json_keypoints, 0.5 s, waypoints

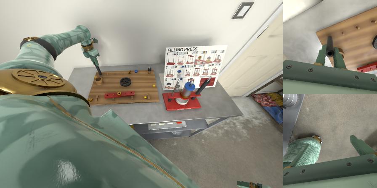R 351 -448 753, 0 0 -100, 0 -100 0, 110. L 359 711 931, 0 2 -100, 14 -99 -2, 20. Base. Head 40 55. Camera 113 47 1390, 44 37 -82, 64 -77 0
{"right": {"points": [352.0, -448.6, 873.2, 351.3, -383.5, 753.2, 351.4, -513.5, 753.1]}, "left": {"points": [358.3, 708.7, 1051.1, 361.3, 690.5, 930.8, 355.7, 730.6, 931.4]}, "base": [0.0, 0.0, 0.000], "head": [0.695, 0.954]}

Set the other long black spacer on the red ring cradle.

{"right": {"points": [351.7, -448.8, 873.3, 351.1, -383.6, 753.4, 351.2, -513.6, 753.2]}, "left": {"points": [372.9, 649.2, 1104.8, 375.0, 635.4, 984.7, 371.0, 664.1, 984.8]}, "base": [0.1, -0.2, 0.000]}
